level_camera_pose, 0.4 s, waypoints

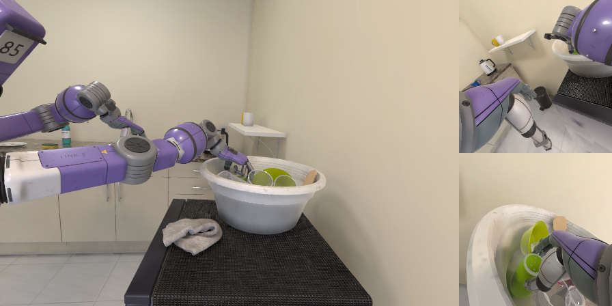R 53 254 833, 16 97 19, 98 -14 -11, 47, tips 14 15 124, 24 78 125, 7 77 125, -10 41 57. L -317 175 787, 13 99 -5, -56 3 -82, 89, tips 15 5 125, 23 -99 126, 6 -100 125, -10 -40 66. Camera 362, 1 19 98, 100 -7 0
R513564458516597519598486489047t500500500i500500500m500500500r500500500 L421544447513599495444503418089t500500500i500500500m500500500r500500500

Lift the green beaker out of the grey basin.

R511554461516597519598486489033t501514498i498493499m500493498r499501499 L426536449540591487455507411090t500500499i501499500m500501500r500500501
